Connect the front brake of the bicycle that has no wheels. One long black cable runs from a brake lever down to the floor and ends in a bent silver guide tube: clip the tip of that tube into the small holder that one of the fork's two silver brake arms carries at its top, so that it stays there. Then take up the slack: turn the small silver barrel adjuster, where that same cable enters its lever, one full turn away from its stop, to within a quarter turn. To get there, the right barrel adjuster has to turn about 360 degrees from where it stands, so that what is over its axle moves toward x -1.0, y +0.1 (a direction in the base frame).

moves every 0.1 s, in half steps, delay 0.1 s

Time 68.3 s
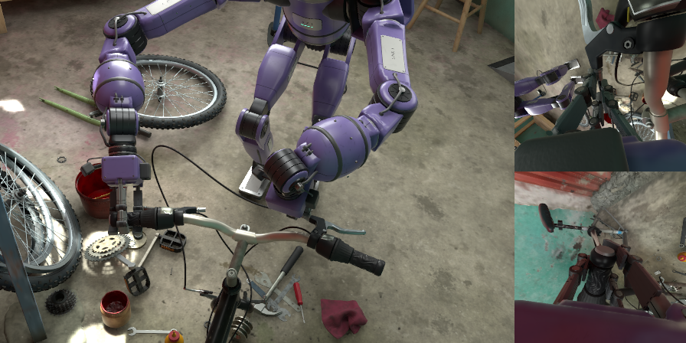C545 R451756450511559420505580560022e434715583 L547750466522591536466542416002e597694500

L501498497469512518500
L499498498468512517500
L498500497468510517500
L498500497468508517500
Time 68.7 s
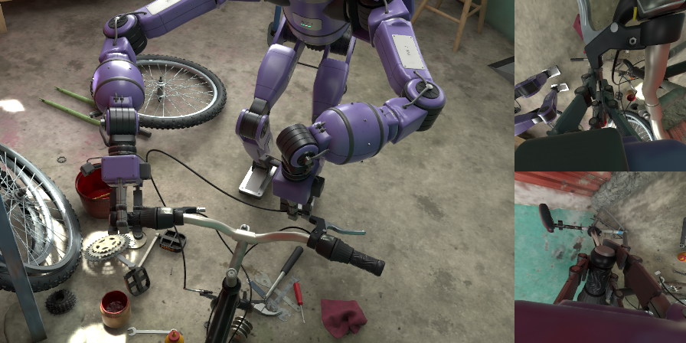C545 R451756450511559420505580560022e434715583 L547751466511599511461514409002e612692500

L498500497468508517500
L498500497468510517500
L498500497468508517500
L498502497465508516500
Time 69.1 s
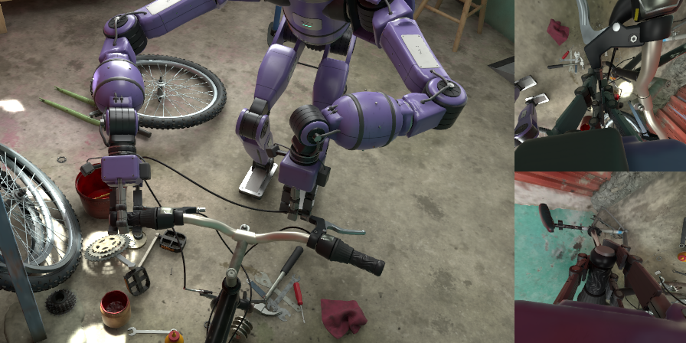C545 R451756450511559420505580560022e434715583 L547751466501599489459491409002e625692503

L497502495465508516500
L499502494465506516500
L499502494465504516500
L499502494465504516500
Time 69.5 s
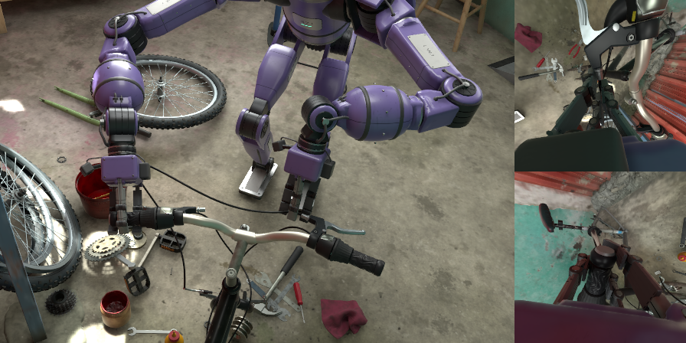C545 R451756450511559420505580560022e434715583 L547751466487592462460460417002e636693507

L498502492465504516500
L498502492464504514500
L498502492464504514500
L497502490464502514500
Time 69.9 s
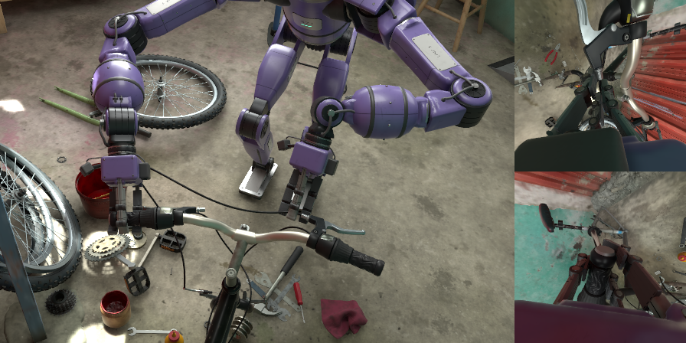C545 R451756450511559420505580560022e434715583 L547751466476577442464437431003e645696512

L497502490464502514500e522546522
L497502490464502514500e521562527
L497500488464500517500e517570532
L497500488464500517500e514572536
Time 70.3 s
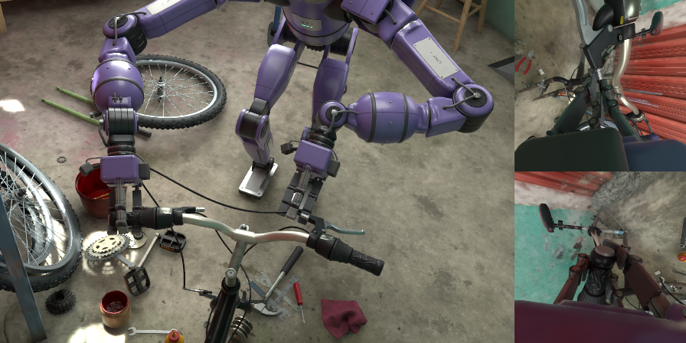C545 R450756450511559420505580560022e434715583 L547751466466558426472418450003e651704517

L497500488463498515500e512578540
L497498488463498515500e505582544
L496498486463498515500e502588550
L496498486463498515500e496602563
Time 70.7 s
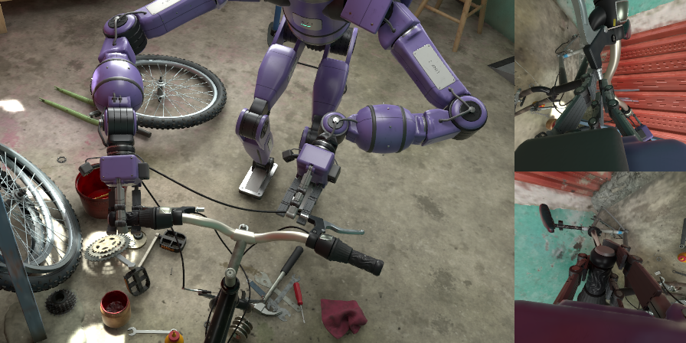C545 R450755450511559420505580559022e434714583 L547751466458533415482406472004e655719526

L496496486463496515500e489616579
L496496486464496517500e475628599
L496494486462496518500e456638619
L497494488463494515500e429644640
